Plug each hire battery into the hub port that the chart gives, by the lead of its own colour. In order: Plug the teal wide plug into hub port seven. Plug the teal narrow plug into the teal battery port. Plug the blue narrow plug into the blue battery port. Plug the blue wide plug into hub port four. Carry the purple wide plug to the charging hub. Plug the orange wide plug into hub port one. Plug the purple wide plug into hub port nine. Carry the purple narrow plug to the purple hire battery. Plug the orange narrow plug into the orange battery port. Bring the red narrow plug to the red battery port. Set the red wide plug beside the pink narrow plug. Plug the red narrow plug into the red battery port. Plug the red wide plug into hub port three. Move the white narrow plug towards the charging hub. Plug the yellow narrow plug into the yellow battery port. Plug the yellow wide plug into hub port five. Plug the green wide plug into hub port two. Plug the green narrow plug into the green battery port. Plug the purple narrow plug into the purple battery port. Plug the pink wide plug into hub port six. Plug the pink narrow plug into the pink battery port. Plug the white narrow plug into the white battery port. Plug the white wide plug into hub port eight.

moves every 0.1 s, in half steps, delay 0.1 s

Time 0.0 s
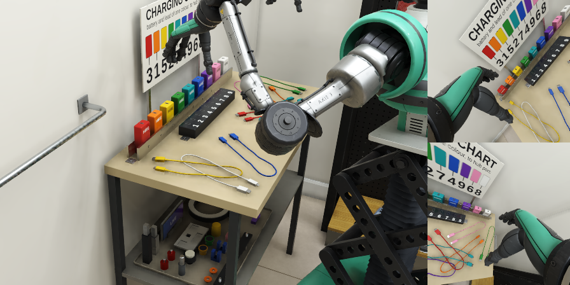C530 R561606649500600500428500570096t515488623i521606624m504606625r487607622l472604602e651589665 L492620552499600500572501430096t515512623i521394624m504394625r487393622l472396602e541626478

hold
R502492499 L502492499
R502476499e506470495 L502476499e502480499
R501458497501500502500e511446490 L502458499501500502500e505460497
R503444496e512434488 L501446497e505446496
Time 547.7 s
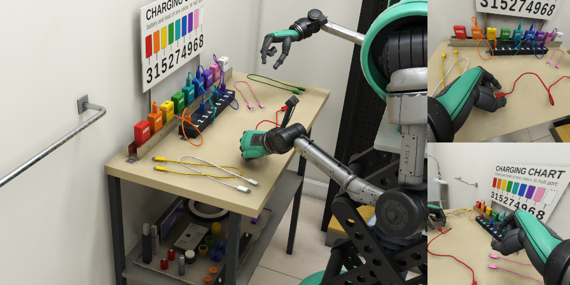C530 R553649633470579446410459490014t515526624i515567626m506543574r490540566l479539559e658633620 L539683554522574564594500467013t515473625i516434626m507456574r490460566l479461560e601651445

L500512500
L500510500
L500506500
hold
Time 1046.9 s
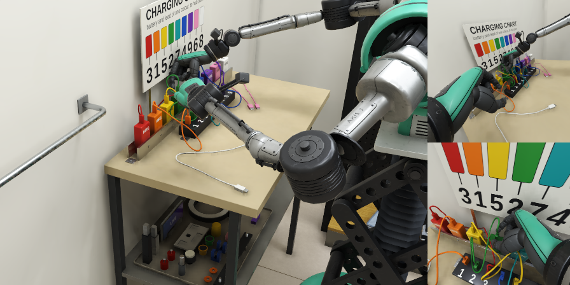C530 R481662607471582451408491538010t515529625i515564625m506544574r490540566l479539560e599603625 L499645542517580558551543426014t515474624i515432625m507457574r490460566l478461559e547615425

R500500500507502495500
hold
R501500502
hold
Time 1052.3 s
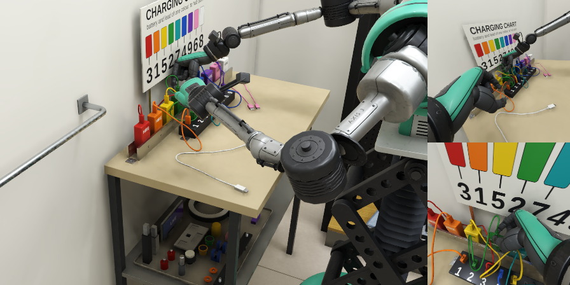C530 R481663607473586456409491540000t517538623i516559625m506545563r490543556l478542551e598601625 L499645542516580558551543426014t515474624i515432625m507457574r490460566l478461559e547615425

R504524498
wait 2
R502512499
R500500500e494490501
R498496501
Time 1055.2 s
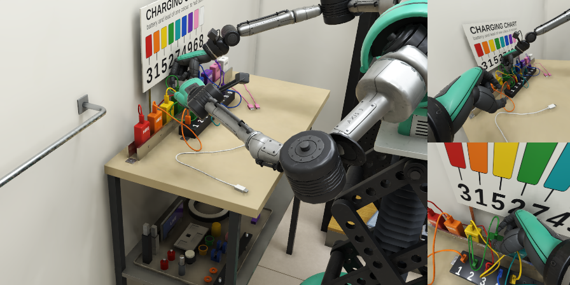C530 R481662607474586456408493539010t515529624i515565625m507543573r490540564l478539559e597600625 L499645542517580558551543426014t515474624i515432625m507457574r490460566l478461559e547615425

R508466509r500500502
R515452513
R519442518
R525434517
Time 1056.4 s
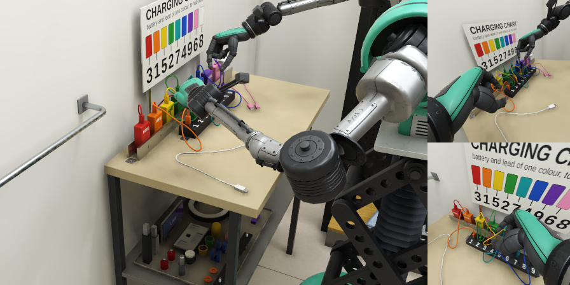C530 R512644607473585455406486532010t515529624i515565625m507543574r490540566l478539559e626590640 L499645542517580558551543426014t515474624i515432625m507457574r490460566l478461559e547615425

R593518468499490507500
R574514474500492504500
R549510483499494503500
R525506491
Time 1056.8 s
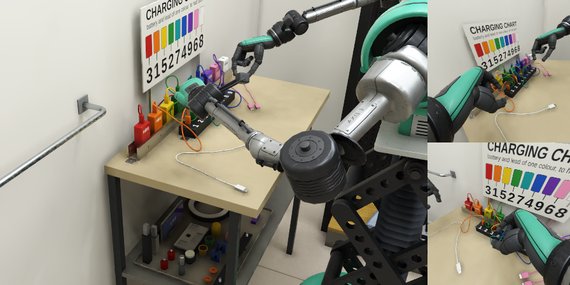C530 R528646601471584454405482526010t515529624i515565625m507543574r490540566l478539559e643590642 L499645542517580558551543426014t515474624i515432625m507457574r490460566l478461559e547615425

hold
hold
hold
hold
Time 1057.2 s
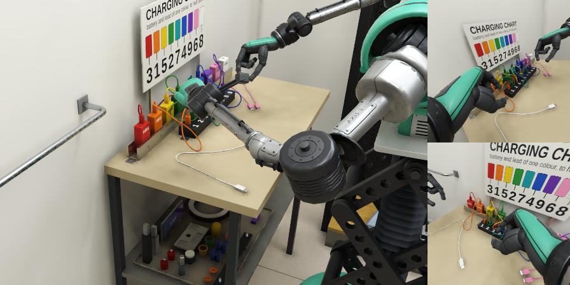C530 R531647600472584454405482525010t515529624i515565625m507543574r490540566l478539559e646590641 L499645542517580558551543426014t515474624i515432625m507457574r490460566l478461559e547615425

R486498508t500497500i500502500
R470500517501502497500
R447500534502506495500e452496501
R427500547501510493500
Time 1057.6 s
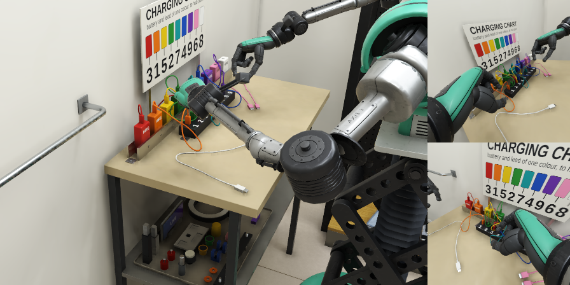C530 R528647602472584454405483525013t515527624i515567625m507543574r490540566l478539559e643590642 L499645542516580558551543426014t515474624i515432625m507457574r490460566l478461559e547615425

R414500557503512492500
R410502559503512492500
R408500560504510494500
R410502559504510494500e414500478
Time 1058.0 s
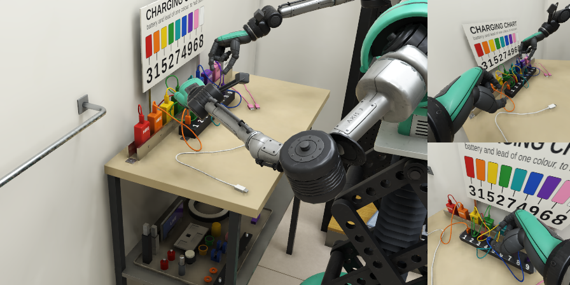C530 R511648613474586457406488532014t515526624i515567625m507543574r490540566l478539559e628590641 L499645542516580558551543426014t515474624i515432625m507457574r490460566l478461559e547615425

R424508551504510494500e424504476
R441514541502510495500e439510476
R465518524
R484516513502504499500
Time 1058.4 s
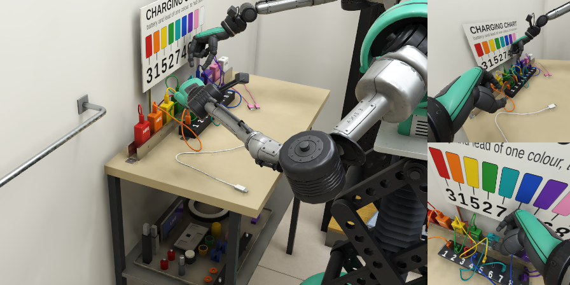C530 R495649624475588460408492538014t515526624i515567625m507543574r490540566l478539559e613592636 L499645542517580558551543426014t515474624i515432625m507457574r490460566l478461559e547615425

R498512505
hold
hold
hold
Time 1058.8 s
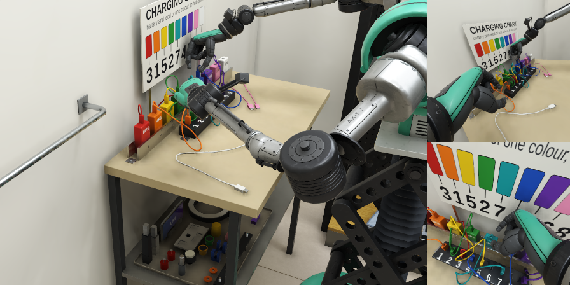C530 R493652626475588461408492539014t515526624i515567625m507543574r490540566l478539559e610593634 L499645542516580558551543426014t515474624i515432625m507457574r490460566l478461559e547615425

hold
R497504499t500503500i500498500
R492512497t501508498i501492498m500500499r500500498l501500499
R487522495t500503499i500497499m499500500r500500499l501500500
R485526496502500499500t499499500i499501500r500500501
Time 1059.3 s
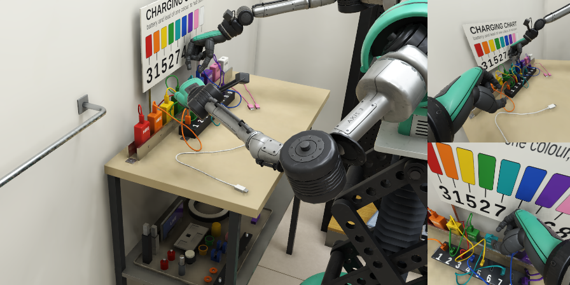C530 R493653625475588461408492539010t515529624i516564625m507543574r490540566l479539559e609593634 L499645542516580558551543426014t515474624i515432625m507457574r490460566l478461559e547615425

R489526494t499496501i499504501m500500501r500500501
R491522495
R493518494
R496514495
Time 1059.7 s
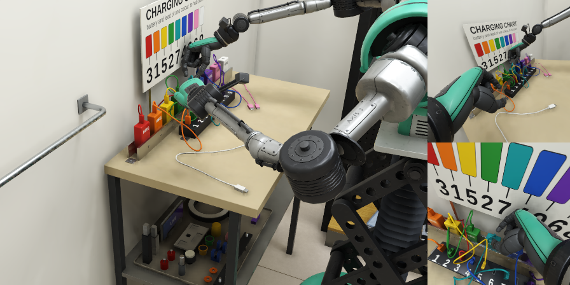C530 R490658624476589461408492539011t515528624i515565625m506543574r490540566l479539559e606596632 L499645542517580558551543426014t515474624i515432625m507457574r490460566l478461559e547615425

R498510495
R498506496
R499504498
hold
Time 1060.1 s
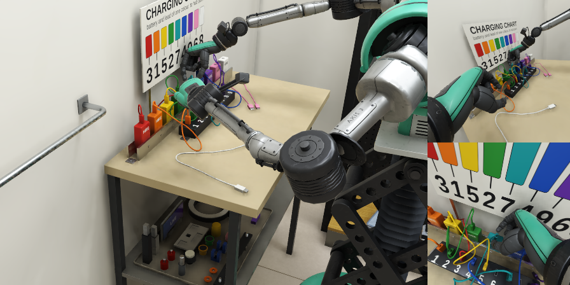C530 R489661623476589461408492539012t515528624i515565625m506543574r490540566l479539559e605597631 L499645542517580558551543426014t515474624i515432625m507457574r490460566l478461559e547615425

hold
hold
R500498500t500504500i500496500
hold
Rt500504500i500496500
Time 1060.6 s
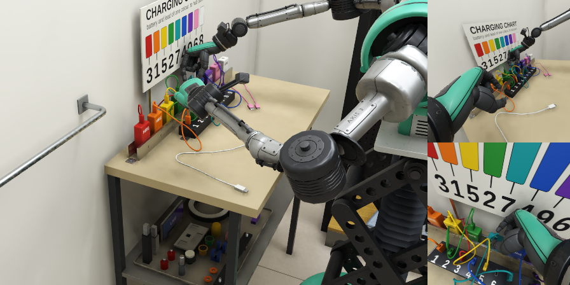C530 R489661623475589461408492539009t515530624i515564625m506543574r490540566l479539559e605598631 L499645542517580558551543426014t515474624i515432625m507457574r490460566l478461559e547615425

Rt500503500i500496500
Rt500503500i500496500
Rt500503500i501495500
Rt500504500i500499500
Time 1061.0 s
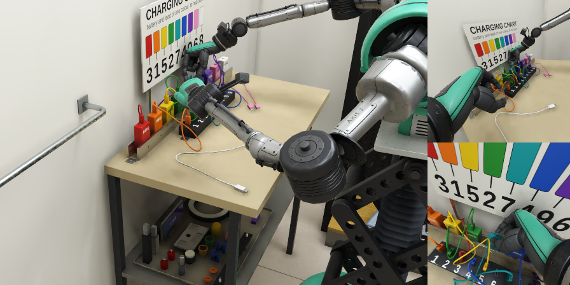C530 R489661623475589461408492539003t515533624i516560626m506543574r490540566l479539559e605598631 L499645542517580558551543426014t515474624i515432625m507457574r490460566l478461559e547615425

Rt501509497i502490496m500500499r500500499l500500499
Rt502520492i504479491m500500497r500500497l500500497
Rt504529487i506471485
Rm500500497r500500497
Rt503527488i503471485m500500497r500500497l501500498
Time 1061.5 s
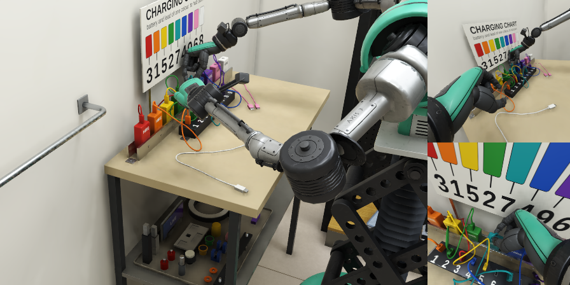C530 R489661623475589461408492539000t516536624i518558625m506543572r490540564l479540557e605598630 L499645542517580558551543426014t515474624i515432625m507457574r490460566l478461559e547615425

Rm500500497l501501498
Rm500500497r500500497l500501498
Ri505472486m500500497l500500498
R500500500t505529486i506470484m500500497r500501497l500500498
R500502500
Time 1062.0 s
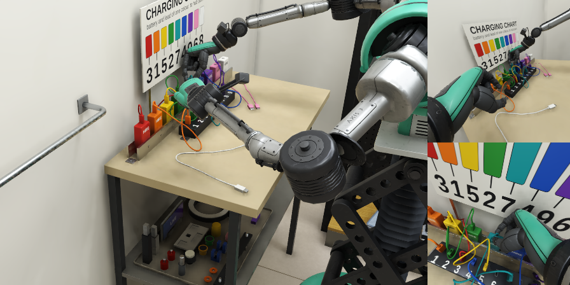C530 R489661623475589461408492539000t515536624i517557625m507544567r490540560l479540554e605598630 L499645542517580558551543426014t515474624i515432625m507457574r490460566l478461559e547615425

R498504501t505530486m500500497r500501498l500501498
R498506501
hold
R501506502m500501499r499501499l500501499
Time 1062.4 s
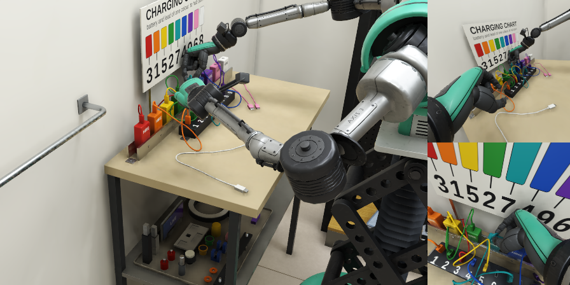C530 R489661623475589461408492539000t516536624i516557625m507544564r490541557l478541552e604598630 L499645542516580558551543426014t515474624i515432625m507457574r490460566l478461559e547615425

hold
hold
Rr500502499
R500506500
hold
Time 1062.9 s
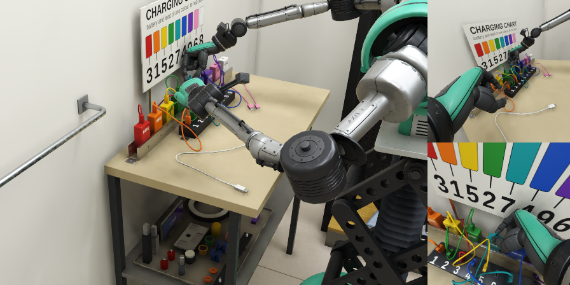C530 R489661623475589461408491539000t516536624i516557625m507545563r490542556l478542551e604598630 L499645542516580558551543426014t515474624i515432625m507457574r490460566l478461559e547615425

hold
hold
R500508500t504531484i507468482
R500512500t504532484
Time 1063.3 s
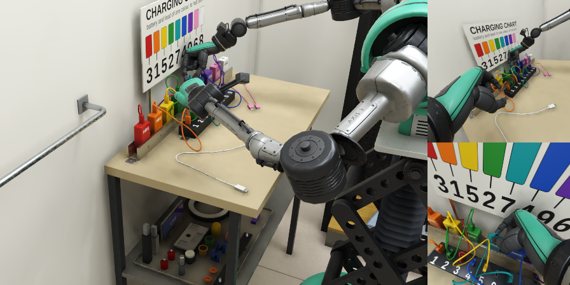C530 R489661623475589461408491539000t516536624i516557625m507545563r490543556l478542551e604598630 L499645542516580558551543426014t515474624i515432625m507457574r490460566l478461559e547615425

R499512503
R500512504i507467482
R501514502
R501514497
